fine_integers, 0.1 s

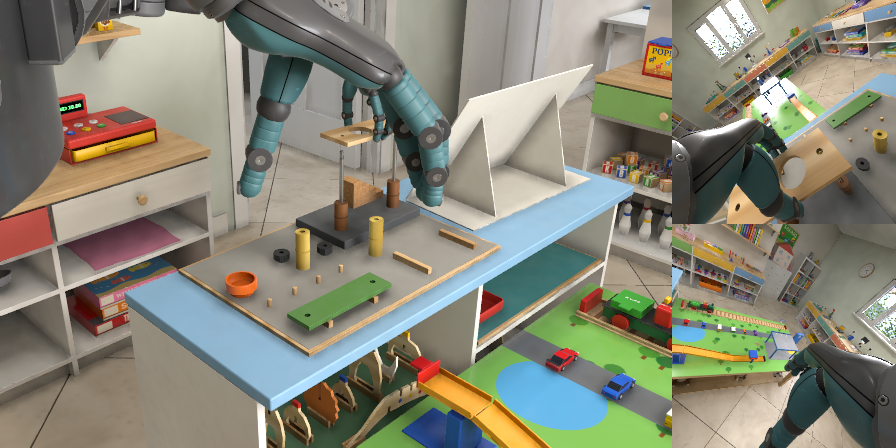R 388 -361 485, 0 0 -100, 100 0 0, 96, tips 15 -12 123, 21 106 124, 4 106 125, -13 107 122. L 506 507 218, -1 0 -100, -64 76 0, 66, tips 15 -6 124, 24 -86 125, 6 -86 125, -10 -43 56. Base. Camera 351 -829 682, 7 89 -44, 100 -7 1
38770,-36137,48479,-22197,-22220,-3,9600,1495,-1203,12307,2111,10564,12424,395,10633,12533,-1254,10668,12163,50620,50712,21829,10759,-29455,-42,6572,1479,-556,12448,2409,-8612,12515,614,-8645,12519,-994,-4253,5573,0,0,0

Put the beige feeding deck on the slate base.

38758,-36122,48497,-22197,-22220,-4,9600,1492,-1200,12307,2112,10562,12425,393,10631,12533,-1256,10666,12164,50631,50670,21640,10779,-29511,-86,5127,1719,-4370,11756,2270,-6577,12321,552,-6799,12186,-992,-4256,5565,-1,2,0
